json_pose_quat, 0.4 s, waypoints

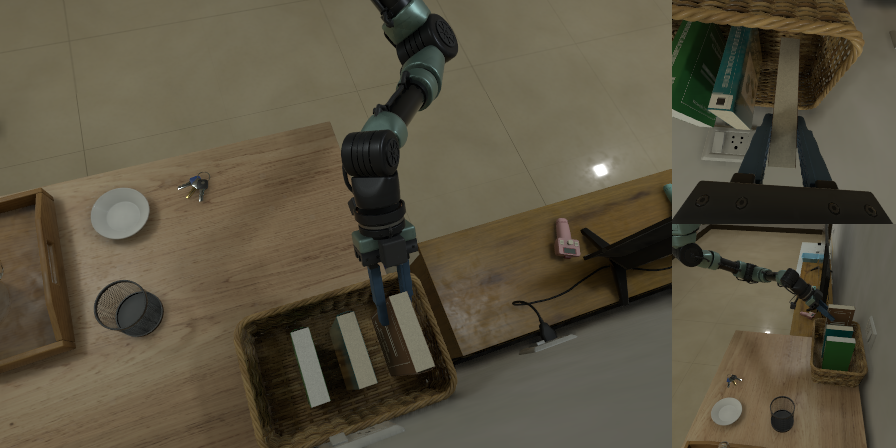R 655 -24 185, 75 0 -66, 0 100 0, 28. Camera 716 -189 817, -32 18 -93, 31 95 8
{"arm": {"position": [0.655, -0.024, 0.185], "rotation": [0.414, 0.003, 0.910, 0.001], "gripper": 0.028}}

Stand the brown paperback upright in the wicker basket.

{"arm": {"position": [0.653, -0.024, 0.136], "rotation": [0.415, 0.003, 0.910, 0.001], "gripper": 0.000}}
